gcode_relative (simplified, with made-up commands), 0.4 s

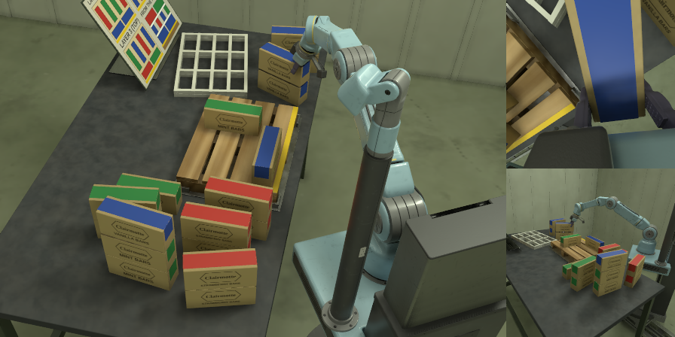R 791 -18 868, 29 21 -93, 56 -83 -1, 57. Base. Camera -735 663 2072, 66 -24 -71, -31 -95 3

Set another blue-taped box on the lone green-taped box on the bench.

G91 G1 X-39.7 Y54.7 Z42.4 A-0.1 B-0.1 C2.9 S47.5
